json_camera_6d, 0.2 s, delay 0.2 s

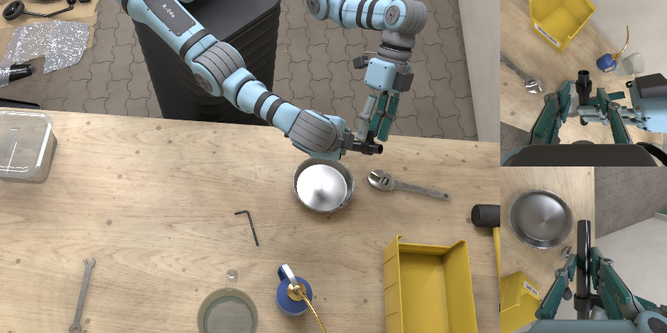R 199 -50 999, 41 4 91, 18 -98 -3, 23. L 251 -73 952, -18 90 39, -76 13 -63, 45. Camera 1081, 1 -41 -91
{"right": {"position": [0.199, -0.050, 0.999], "rotation": [-0.894, -0.176, 0.412, 0.178, -0.983, -0.034], "gripper": 0.023}, "left": {"position": [0.251, -0.073, 0.952], "rotation": [0.621, 0.413, -0.666, -0.764, 0.128, -0.633], "gripper": 0.045}}

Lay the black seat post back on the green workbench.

{"right": {"position": [0.198, -0.050, 0.998], "rotation": [-0.892, -0.175, 0.416, 0.176, -0.984, -0.036], "gripper": 0.002}, "left": {"position": [0.255, -0.091, 0.945], "rotation": [0.621, 0.412, -0.667, -0.764, 0.128, -0.633], "gripper": 0.045}}
